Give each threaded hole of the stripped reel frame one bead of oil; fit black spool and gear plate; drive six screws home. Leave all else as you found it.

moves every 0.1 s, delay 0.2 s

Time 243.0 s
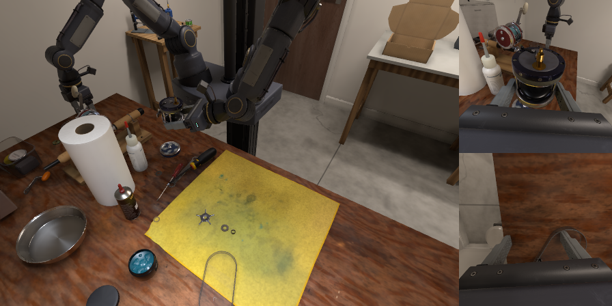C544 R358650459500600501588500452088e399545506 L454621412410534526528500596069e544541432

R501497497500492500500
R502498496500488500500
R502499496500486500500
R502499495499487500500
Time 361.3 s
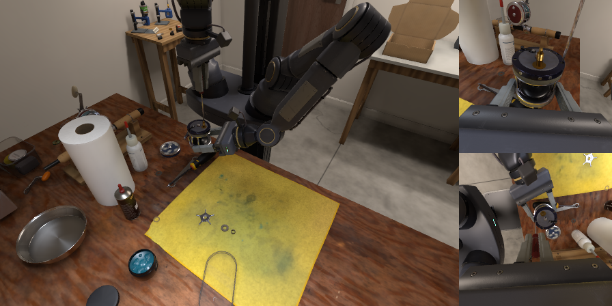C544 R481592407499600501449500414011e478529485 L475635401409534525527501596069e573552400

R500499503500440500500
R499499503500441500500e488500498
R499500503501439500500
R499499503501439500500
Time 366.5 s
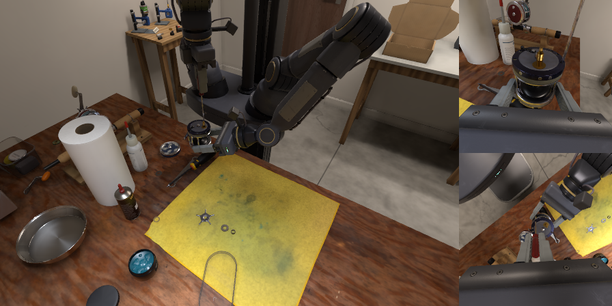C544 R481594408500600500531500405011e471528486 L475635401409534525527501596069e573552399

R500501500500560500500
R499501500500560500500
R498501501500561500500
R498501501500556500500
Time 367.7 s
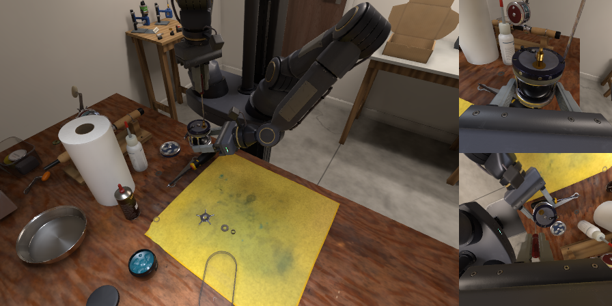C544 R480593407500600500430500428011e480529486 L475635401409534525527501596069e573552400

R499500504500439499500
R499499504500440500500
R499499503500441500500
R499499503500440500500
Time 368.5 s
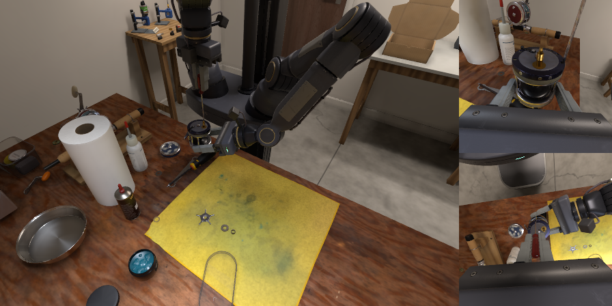C544 R480593409500600500586500448011e466528486 L475635401409534525527501596069e573552400

R499500502500440500500
R499500501500439500500
R498499500500441500500e491503495
R499499500500441500500
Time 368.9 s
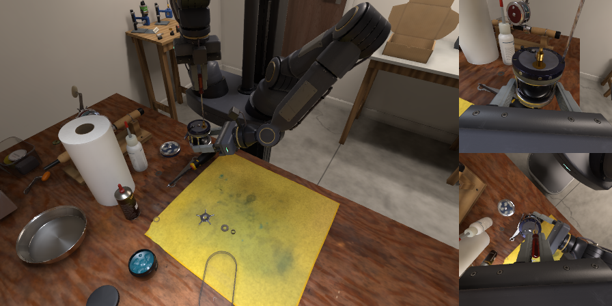C544 R480593409500600500594500535011e459528484 L475635401409534525527501596069e573552400

R500499500500440500500
R499499500500440500500
R499500500500441500500
R500500500500441500500
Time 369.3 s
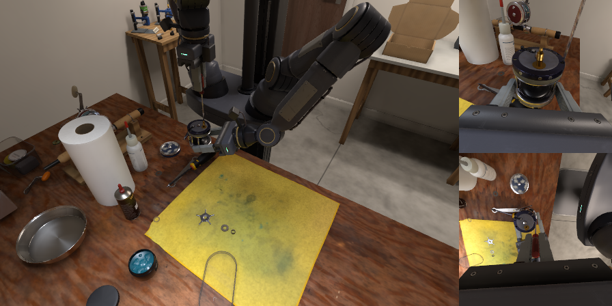C544 R479592408500600500531500595011e454530483 L475635401409534525527501596069e573552400

R501499500500441500500
R501499500500440500500
R501499501500439500500
R501499502500440500500
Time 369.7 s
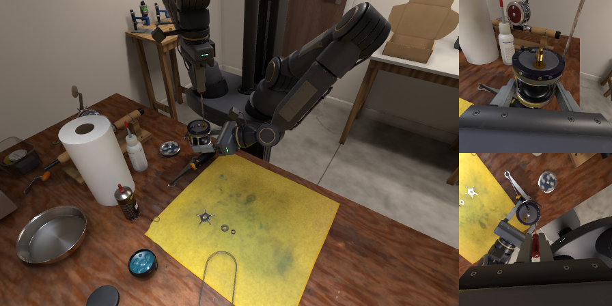C544 R479593407500600500446499584011e449532480 L475635401409534525527501596069e573552400

R501499502500440500500
R502500501500444499500
R501500501500465499500e496502497
hold
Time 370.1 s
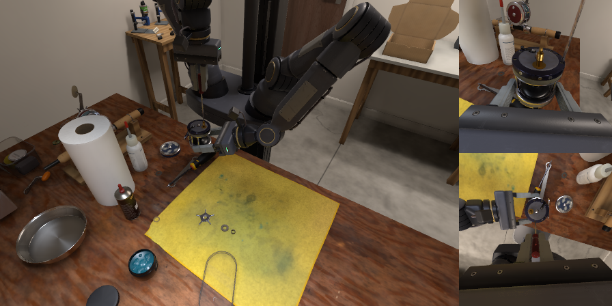C544 R480592407499600500400499509011e445534477 L475635401409534525527501596069e573552400

R500499502500498500500
hold
hold
R500502502
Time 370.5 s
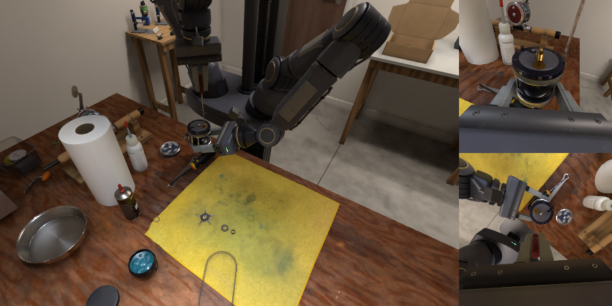C544 R480593407500600500403500478011e444535477 L475635401409534525527501596069e573552400

R500505502499504500500
R499504502499525500500
R498501501500547500500
R498501501500559500500 L500497502
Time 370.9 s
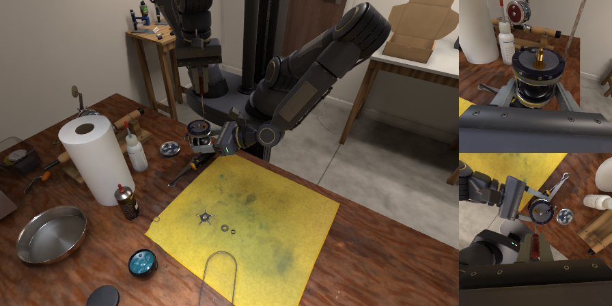C544 R480594407500600500401500484011e444535477 L475635401409534525527501596069e573552400

R498501502500561501500
R498501503500561501500
R498501503499561501500
R498501503500562500500
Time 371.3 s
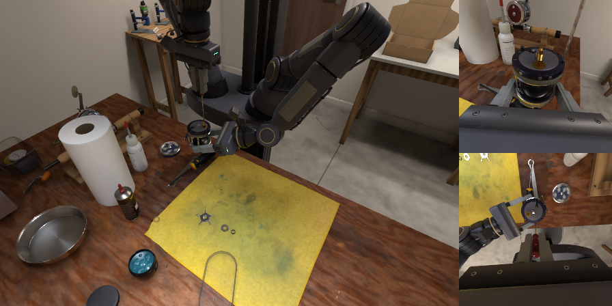C544 R480594407500600500422500563011e447533479 L475635401409534525527501596069e573552399

R498501503500561500500
R499501503500561501500
R500501504500561501500
R500501504500561500500
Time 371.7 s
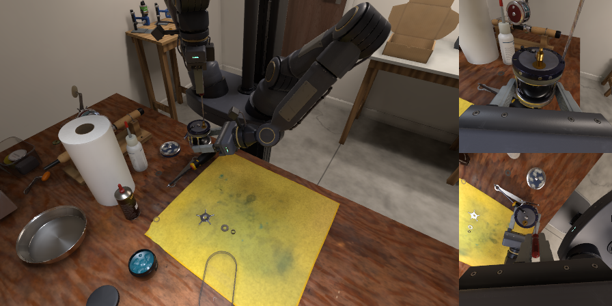C544 R479594408501600500502500600011e452531481 L475635401409534525527501596069e573552400

R500502504500561500500
R500502503500561500500e517497503
R501501503501561500500
R502501503501561500500
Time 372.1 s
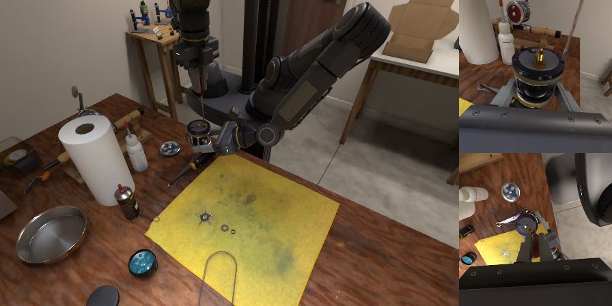C544 R479594408500600499579500561011e456529484 L475635401409534525527501596069e573552400

R502501502500561500500
R501502502500561500500
R501502502501561500500
R501501501501561500500
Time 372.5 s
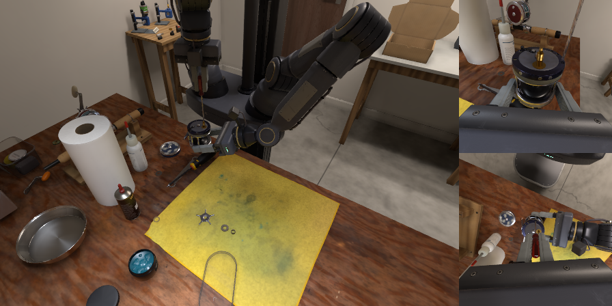C544 R480594409500600499597500476011e463528485 L475635401409534525527501596069e573552400

R502501501500561500500
R501502501500560500500
R501502501500561500500e520502500
R500501500500561500500
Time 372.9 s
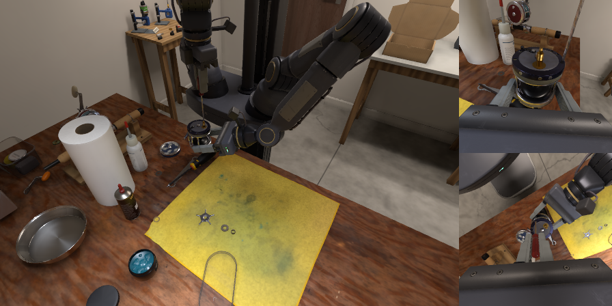C544 R481594408500600500542500409011e469528486 L475635401409534525527501596069e573552400

R500501500500561500500
R499501500500560500500
R499502500499560500500
R499501500499561500500
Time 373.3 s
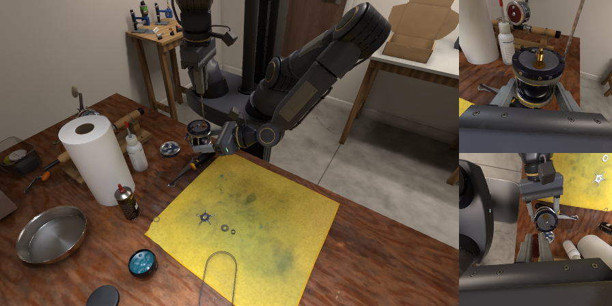C544 R481594408500600500455500411011e477529486 L475635401409534525527501596069e573552400

R499501501500558500500
R499498501500535500500
R500495501499509501500
R500495502499478500500
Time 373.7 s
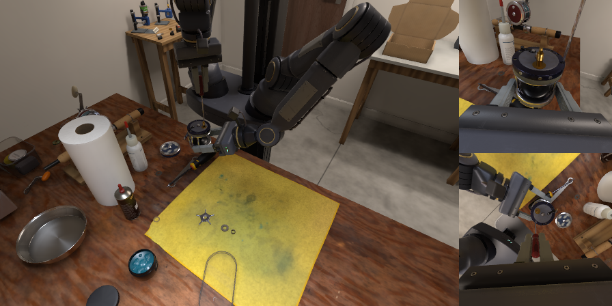C544 R480594407500600501404500473011e484530485 L475635401409534525527501596069e573552400

R501497503500453500500
R501499503500442500500
R501499503500440500500e486497500
R501499503500441500500
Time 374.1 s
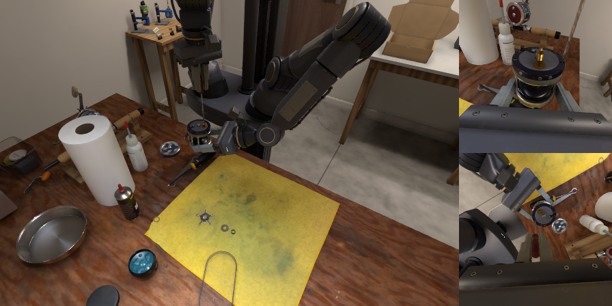C544 R480593407500600500423500436011e482529486 L475634401409534525527501596069e573552400

R500499503500440500500
R499499503500440500500
R499499503500440500500
R500499503501440500500
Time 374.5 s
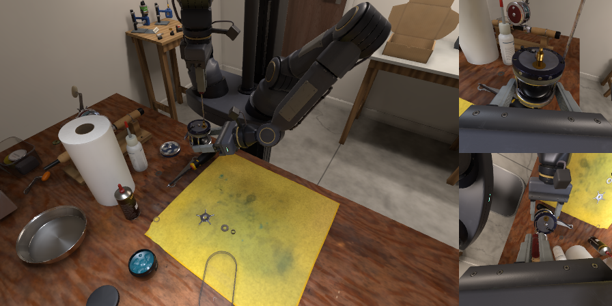C544 R481593408500600500502500400011e475528486 L475635401409534525527501596069e573552400

R499499503501440500500
R498499503500440500500
R498500503500440500500
R498500502500439500500
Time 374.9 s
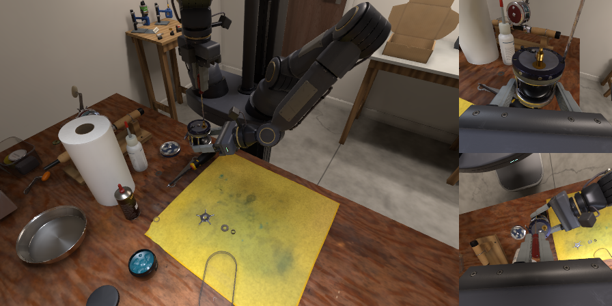C544 R480592408500600500579500439011e467528486 L475635401409534525527501596069e573552400

R498499501500439500500
R498499501500440500500
R499499501500441500500e491502496
R499499501500440500500
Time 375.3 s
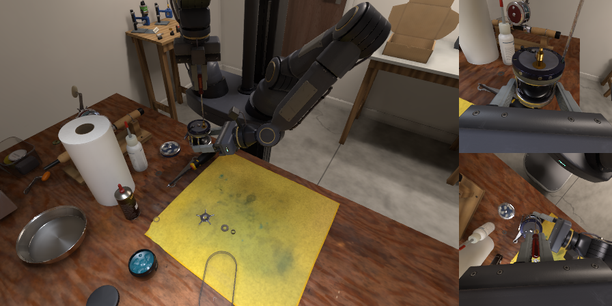C544 R479592408500600500597500525011e461528485 L475635401409534525527501596069e573552400

R499500501500439500500
R498500500500440500500
R499499500500439500500
R500499500500440500500
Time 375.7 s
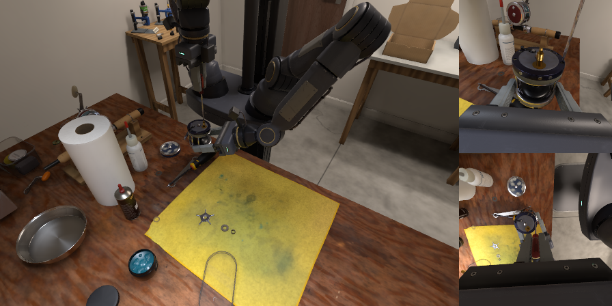C544 R479593408500600500542500591011e456529483 L475635401409534525527501596069e573552400

R501499500500441500500
R501499500500439500500
R501499500500440500500
R501500500500439500500
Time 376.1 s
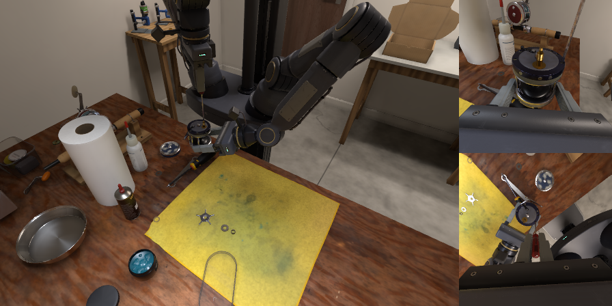C544 R479592407500600500456500590011e451531481 L475635401409534525527501596069e573552400

R501500501500440500500
R501499502500441500500e492504496
R501499502500444500500
R501499502500464500500
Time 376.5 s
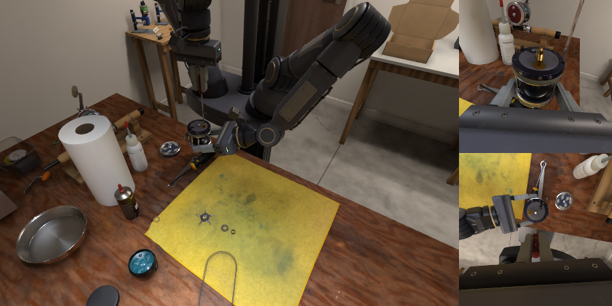C544 R480593407499600500402499521011e446534478 L475635401409534525527501596069e573552400

hold
hold
R500500502500500500500
hold
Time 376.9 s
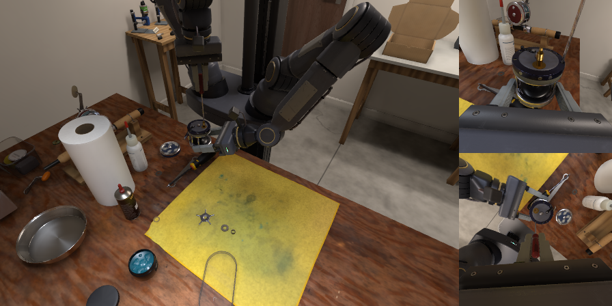C544 R480592407499600500402499478011e444535477 L475635401409534525527501596069e573552400

R500503501
R499505501499504499500
R498504501499525499500
R498502502500547500500
R499501502500558500500
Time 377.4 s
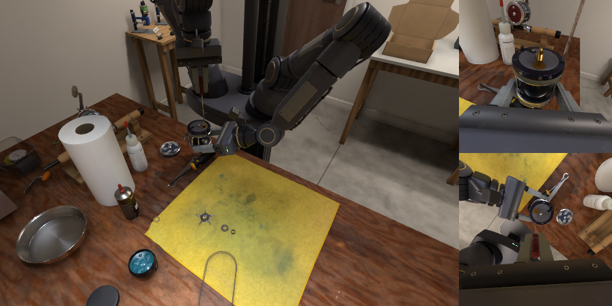C544 R480594407500600500401500484011e444535477 L475635401409534525527501596069e573552400

R498501502500561500500
R498501502500561500500
R498501503500561500500
R499501503500562501500
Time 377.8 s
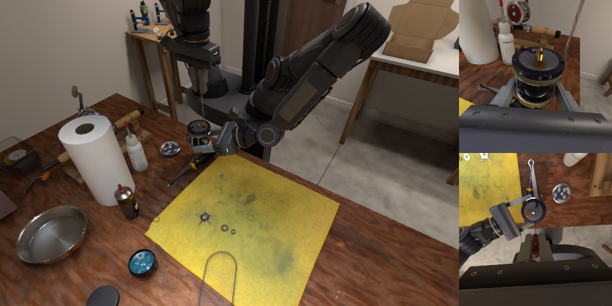C544 R479594407500600500422500563011e447533479 L475635401409534525527501596069e573552399

R499501503500562501500
R500501503500560500500
R500501504500560500500
R500501504500560500500e515496506
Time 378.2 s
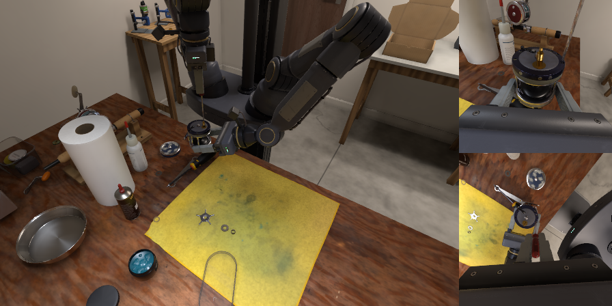C544 R479594408500600500502500600011e452531481 L475635401409534525527501596069e573552399

R500502503500562500500
R501501503500561501500
R501501503500561501500
R501501502500560500500
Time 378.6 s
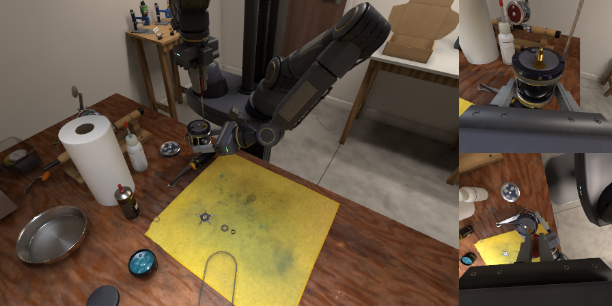C544 R479594408500600500579500561011e457529484 L475635401409534525527501596069e573552400

R501502502500560500500
R502502502500562500500
R502501502500561500500
R501501501500561500500
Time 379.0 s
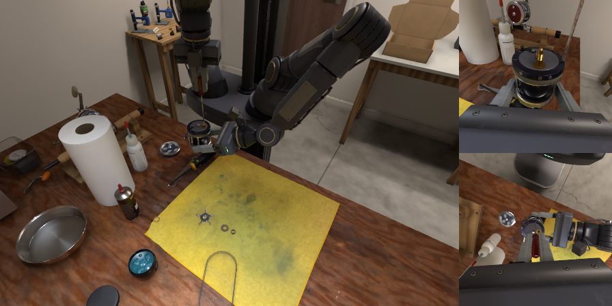C544 R480594409500600500597500476011e463528485 L475635401409534525527501596069e573552400

R501501501500561500500e519501500
R501501500500560500500
R501501500500560500500
R500501500500562500500
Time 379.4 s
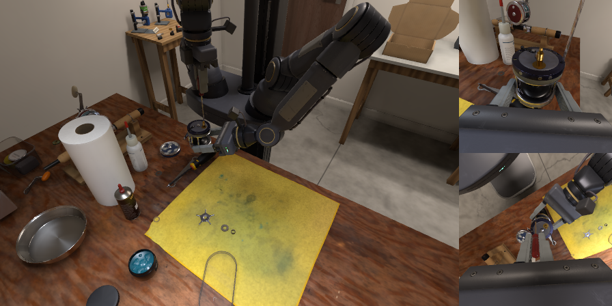C544 R481594408500600500543500410011e470528486 L475635401409534525527501596069e573552400

R500502500500562500500
R499502500500561500500
R499501501500560500500
R499501501499561500500e522504499
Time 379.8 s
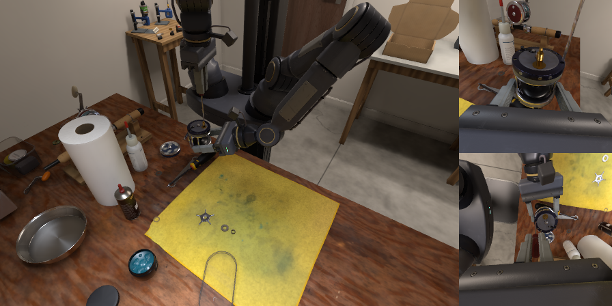C544 R481594407500600500455500411011e477529486 L475635401409534525527501596069e573552400

R499501501499557500500
R500498501500536500500
R500495501500510500500
R500495502500478500500
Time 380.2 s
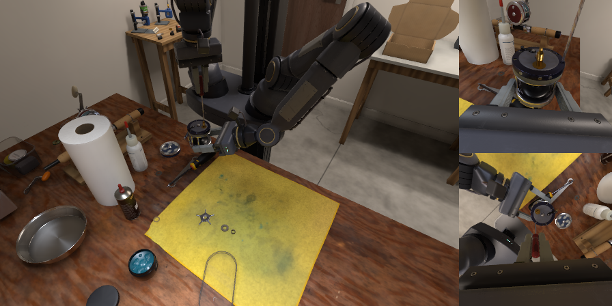C544 R480594407500600500404500472011e485530486 L475635401409534525527501596069e573552400

R500497503500453500500
R501499503500443500500
R501499503500439500500
R500499503500440500500
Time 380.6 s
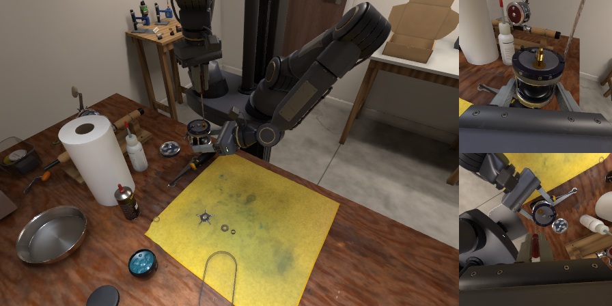C544 R480593407500600500423500436011e483530486 L475634401409534525527501596069e573552400

R500499503500441499500
R500499503500440499500
R500499503500440500500
R499499504500440500500
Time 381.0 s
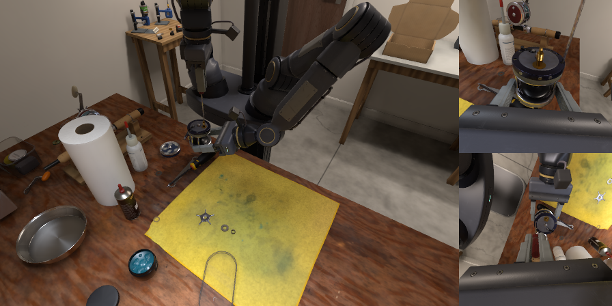C544 R481593408500600500502500400011e474528486 L475635401409534525527501596069e573552400

R499499503500440500500e487500500
R498499502500440500500
R498500502500440500500
R498499502500439500500
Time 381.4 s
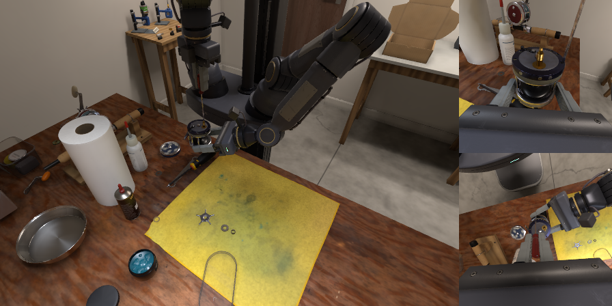C544 R480593408500600500579500439011e467528486 L475635401409534525527501596069e573552400

R498499502500440500500
R498499501500440500500
R498500501500439500500
R498500501500440500500
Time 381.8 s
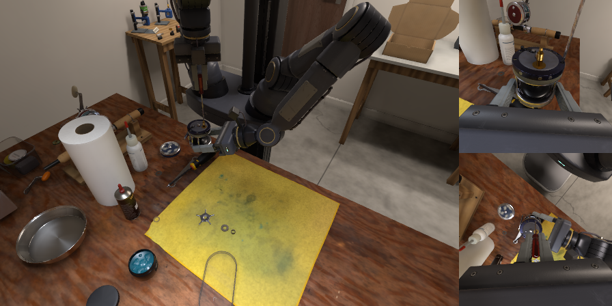C544 R480593409500600500597500524011e461528485 L475635401409534525527501596069e573552400

R499499501500439500500e490502496
R499499500500441500500
R500499500500440500500
R500500500500439500500
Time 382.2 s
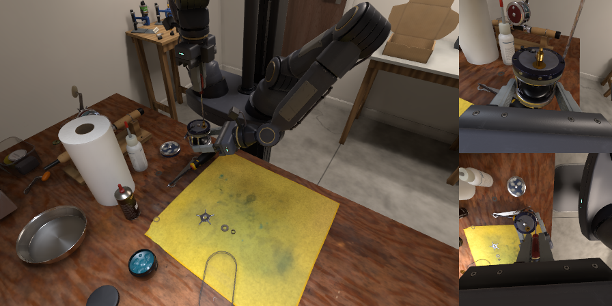C544 R479593408500600500542500591011e456529483 L475634401409534525527501596069e573552400

R500499500499440500500
R500499500499440500500
R501499500500440500500
R502499500500440500500
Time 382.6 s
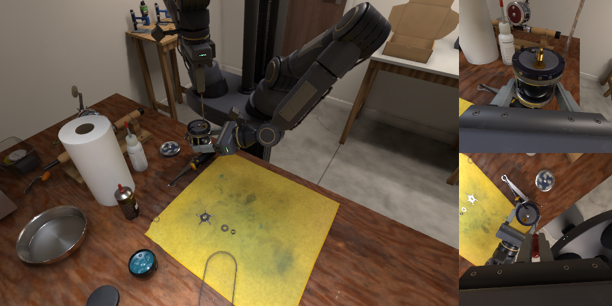C544 R479593407500600500455500589011e451531481 L475635401409534525527501596069e573552400

R502500501500439500500
R501500502500440500500
R501499502500444500500e493505495
R500499502500465500500
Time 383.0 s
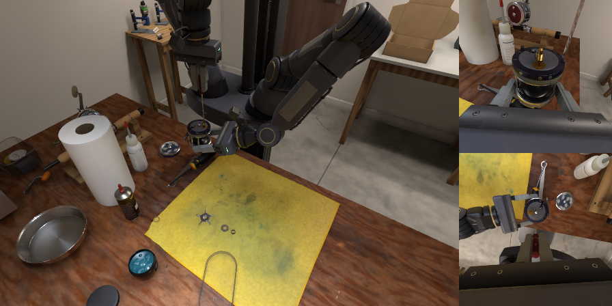C544 R480593407500600500402500520011e446533478 L475635401409534525527501596069e573552400

hold
hold
R500499501500500500500
hold
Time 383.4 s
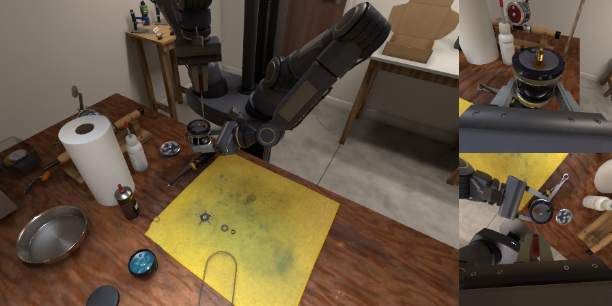C544 R480593407500600500402500478011e444535477 L475635401409534525527501596069e573552400

R500500501
R500503502
R500506502500504500500
R499504502500525500500
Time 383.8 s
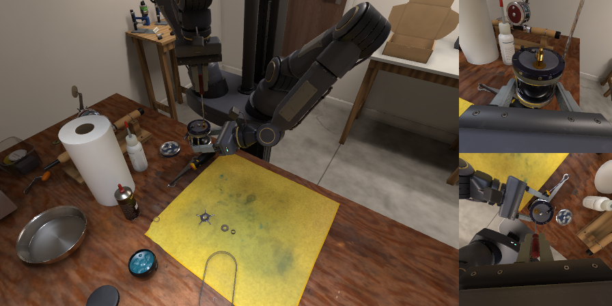C544 R480593407500600500402500478011e444535477 L475635401409534525527501596069e573552400

R498502501500547500500
R498501502499557500500
R498501502499561500500
R498501503500562500500
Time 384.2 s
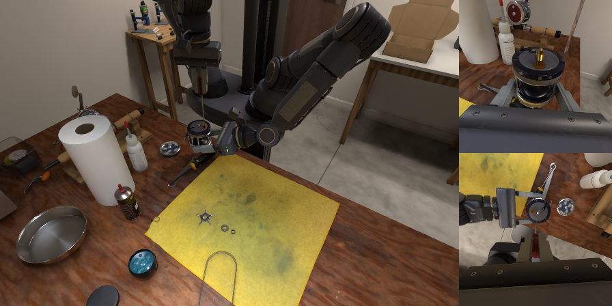C544 R480594407500600500403500523011e445534477 L475635401409534525527501596069e573552400

R498501503500561500500
R499501503500561500500
R499501503500560500500
R499501503500561500500
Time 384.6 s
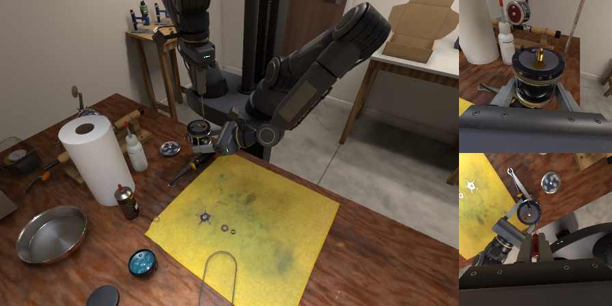C544 R479594407500600500458500591011e450532480 L475635401409534525527501596069e573552400

R500501503500561500500
R500501504500561500500e516496505
R501502504500561501500
R501501503500562501500
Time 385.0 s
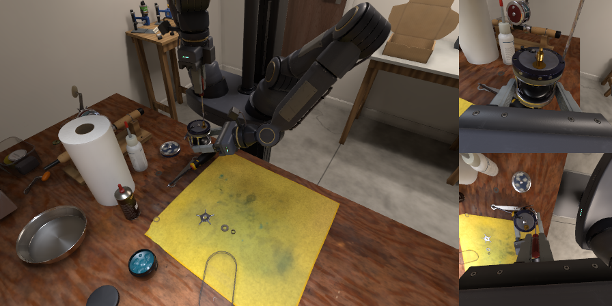C544 R479594408500600500544500590011e454530482 L475635401409534525527501596069e573552400

R501501502500561500500
R501502502500562500500
R501502502500562500500
R501501502500561500500
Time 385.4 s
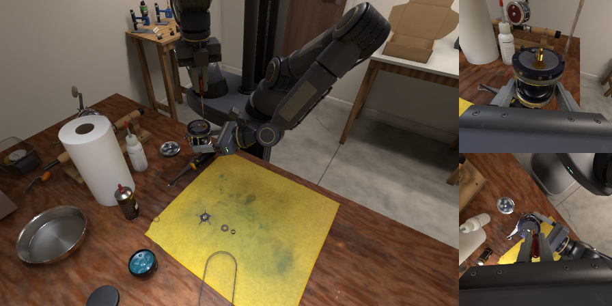C544 R480594408500600500598500521011e460528485 L475635401409534525527501596069e573552400

R501501502500560500500
R501501501500560500500
R501502501500561500500
R501502501500561500500e520501500
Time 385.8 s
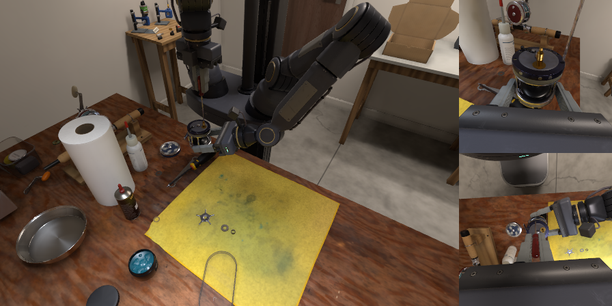C544 R480594408500600500577500437011e466528486 L475635401409534525527501596069e573552400

R501501500500562500500
R500501500500561500500
R500502500500561500500
R499502500499562500500
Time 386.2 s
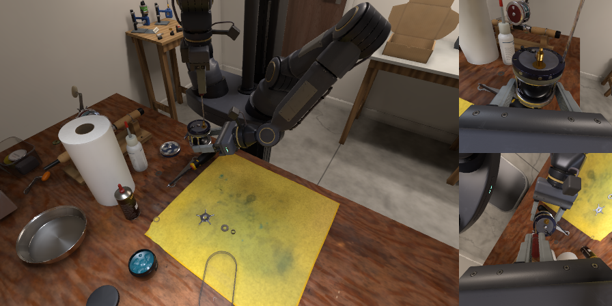C544 R481594408500600500499500400011e474528486 L475635401409534525527501596069e573552400

R499501501500562500500
R499501501500560500500
R499501501500556500500
R499498501499535500500
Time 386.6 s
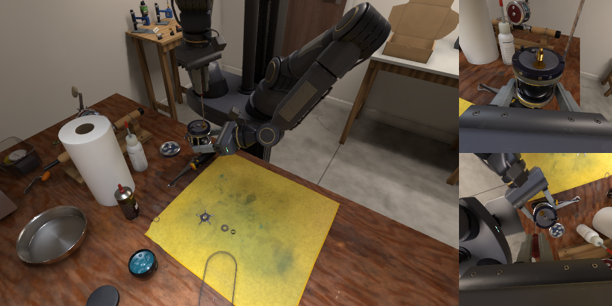C544 R480594407500600500420500440011e481529486 L475635401409534525527501596069e573552400

R500495501499510500500
R500495502500478500500
R501497502500453500500e489497500
R501499503500442500500
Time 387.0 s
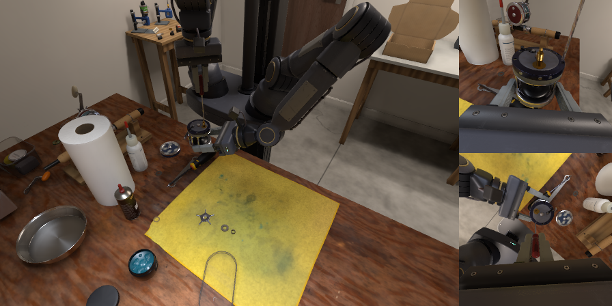C544 R480593407500600500404500472011e485530486 L475634402409534525527501596069e573552400

R501499503500440500500
R500499503500440500500
R500499503500441500500
R500499504500440500500
